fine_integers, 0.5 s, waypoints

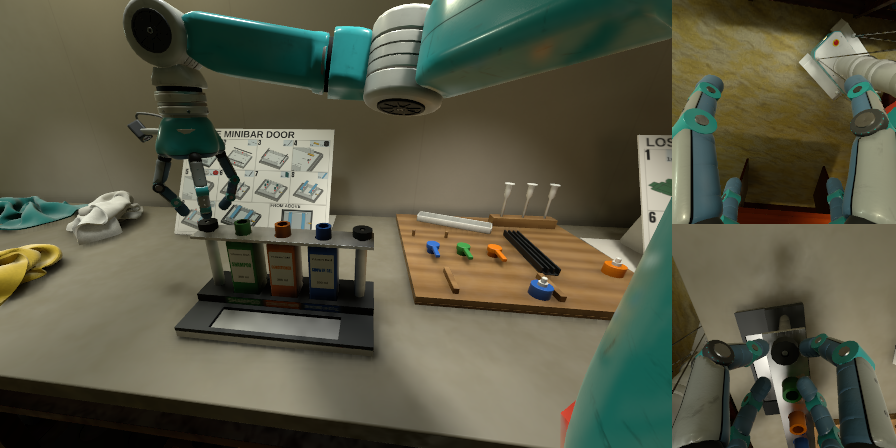R 554 -199 978, 0 0 -100, -28 -96 0, 40, tips 0 -27 123, 27 0 123, 0 26 123, -27 0 123. L 347 300 1221, 0 0 -100, 0 -100 0, 126, tips 0 73 123, 73 0 123, 0 -73 123, -73 0 123. Base. Head -46 23. Camera 141 -66 1111, 64 -66 -39, -72 -70 0
55430,-19930,97806,31083,-4471,-8,3991,0,-2693,12319,2736,0,12291,0,2638,12299,-2650,0,12298,34689,29996,122123,31410,-14,-51,12610,0,7273,12311,7280,0,12308,0,-7280,12308,-7279,0,12308,0,0,0,-7968,4039

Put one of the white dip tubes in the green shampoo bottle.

55454,-19967,99207,31085,-4478,-25,4016,0,-2738,12326,2729,0,12292,0,2682,12301,-2694,0,12301,34701,29982,122130,31408,-17,-49,12610,0,7274,12311,7281,0,12308,0,-7280,12308,-7279,0,12308,-3,-5,2,-7938,4031
